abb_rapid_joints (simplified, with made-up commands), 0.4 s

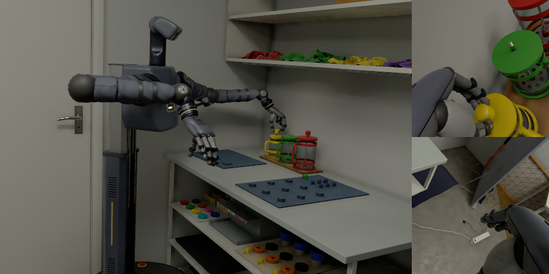R joints 68 101 -67 133 -120 72 -111, 399 -441 240, 0 0 -100, 87 -50 0, 96, tips 15 -12 123, 21 106 124, 4 106 125, -13 107 122, -28 104 102. L joints 33 73 -19 56 85 -61 -26, 510 692 170, -1 0 -100, -100 -8 1, 18, tips 15 -30 124, 24 -63 125, 6 -63 125, -10 -43 56, -22 -42 51. Torso joints 721. Base. Camera 771 -1750 565, -26 95 -19, 96 28 5
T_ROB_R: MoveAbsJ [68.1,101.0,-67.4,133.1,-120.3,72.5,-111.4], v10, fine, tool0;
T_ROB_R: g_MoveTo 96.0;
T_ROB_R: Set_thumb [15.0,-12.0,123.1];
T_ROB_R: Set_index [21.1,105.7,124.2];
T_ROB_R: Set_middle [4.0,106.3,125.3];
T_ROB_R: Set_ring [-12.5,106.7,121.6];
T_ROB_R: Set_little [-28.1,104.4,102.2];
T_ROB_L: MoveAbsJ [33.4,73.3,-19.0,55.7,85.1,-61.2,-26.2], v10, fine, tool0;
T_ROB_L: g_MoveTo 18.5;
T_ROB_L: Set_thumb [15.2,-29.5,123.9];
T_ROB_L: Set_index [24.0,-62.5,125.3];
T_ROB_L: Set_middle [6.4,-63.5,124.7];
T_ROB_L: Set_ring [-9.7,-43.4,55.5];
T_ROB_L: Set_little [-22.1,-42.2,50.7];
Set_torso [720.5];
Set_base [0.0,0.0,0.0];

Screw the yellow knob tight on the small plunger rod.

T_ROB_R: MoveAbsJ [68.1,100.9,-67.3,133.2,-120.3,72.7,-111.3], v10, fine, tool0;
T_ROB_L: MoveAbsJ [48.7,66.2,-20.1,37.8,87.0,-74.9,-58.5], v200, fine, tool0;
T_ROB_L: g_MoveTo 3.6;
T_ROB_L: Set_thumb [16.1,-42.2,120.7];
T_ROB_L: Set_index [22.6,-54.7,123.0];
T_ROB_L: Set_middle [6.2,-57.5,122.7];
T_ROB_L: Set_ring [-9.8,-43.7,55.4];
T_ROB_L: Set_little [-21.8,-42.2,50.6];
